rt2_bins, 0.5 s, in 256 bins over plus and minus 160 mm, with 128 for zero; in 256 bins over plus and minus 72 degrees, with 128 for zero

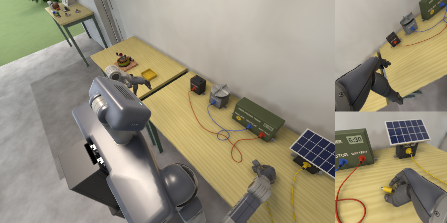R 513 -330 14, 32 53 -79, 85 -52 0, 15, tips 15 25 124, 15 68 126, 6 43 74, -10 40 66, -21 39 60. L 286 393 230, 0 0 -100, -100 0 0, 96, tips 15 12 123, 21 -106 124, 4 -106 125, -13 -107 122, -28 -104 102. Base. Camera 19 -343 925, 32 55 -77, 78 -61 -12

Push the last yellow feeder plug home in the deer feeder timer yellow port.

0 128 129 128 128 128 128 242 127 134 128 128 120 128 128 128 128 128 128 128 128 128 128 128 128 128 128 128 128 0 128 128 128 128 128 128 128 128 128 128 128 128 128 128 128 128 128 128
